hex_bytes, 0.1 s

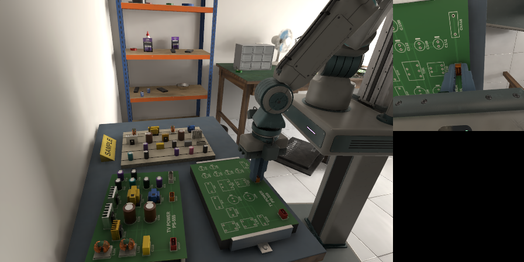R 178 377 491, -1 100 0, 97 1 26, 10. Camera 423, 2 45 89, 100 -4 0

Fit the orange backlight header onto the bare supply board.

7FE80180080480B803D1F
